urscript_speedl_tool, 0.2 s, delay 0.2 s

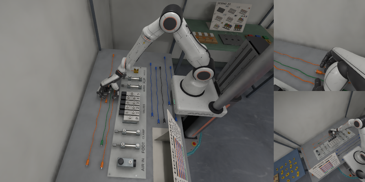R -157 868 561, 1 84 -55, -100 1 -2, 26, tips 23 33 154, 23 100 157, 9 62 106, -14 57 94, -30 56 85. Base. Camera 903, 5 80 59, 100 -6 0

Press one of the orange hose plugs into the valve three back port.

speedl(in_tool([-0.020, 0.031, 0.040, -0.06, 0.00, 0.01]), a=5)
rq_move(236)
set_thumb([0.006, -0.008, -0.010])
set_index([0.004, 0.004, -0.014])
set_middle([0.000, 0.000, -0.011])
set_ring([0.000, -0.004, -0.008])
set_little([0.003, -0.001, -0.010])
set_base([0.000, 0.000, 0.00])
